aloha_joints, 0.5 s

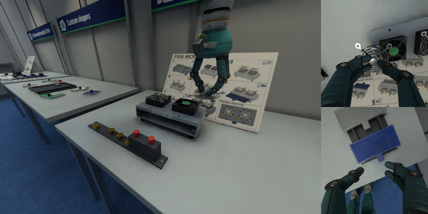R joints 64 101 -45 137 -92 80 -11, 367 -337 194, 25 -9 -96, -36 -93 -1, 47, tips 0 -33 145, 12 31 146, -12 31 146. L joints 101 49 -80 91 -88 80 138, 531 98 163, 12 -4 -99, 27 96 0, 12, tips 0 15 145, 12 -15 147, -12 -13 146. Torso joints 467. Base. Head 32 25. Camera 185 49 249, 77 48 -42, 53 -85 0
[1.759, 0.855, -1.393, 1.585, -1.539, 1.392, 2.402, 0.09, 0.000, 0.015, 0.145, 0.012, -0.015, 0.147, -0.012, -0.013, 0.146, 1.123, 1.760, -0.789, 2.385, -1.614, 1.401, -0.197, 0.38, 0.000, -0.033, 0.145, 0.012, 0.031, 0.146, -0.012, 0.031, 0.146, 0.467, 0.000, 0.000, 0.000, 0.555, 0.436]

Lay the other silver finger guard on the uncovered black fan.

[1.713, 0.897, -1.414, 1.453, -1.461, 1.449, 2.407, 0.00, 0.000, 0.007, 0.142, 0.012, -0.007, 0.144, -0.012, -0.008, 0.144, 1.124, 1.760, -0.789, 2.385, -1.614, 1.402, -0.196, 0.38, 0.000, -0.033, 0.145, 0.012, 0.032, 0.146, -0.012, 0.032, 0.146, 0.467, 0.000, 0.000, 0.000, 0.554, 0.436]
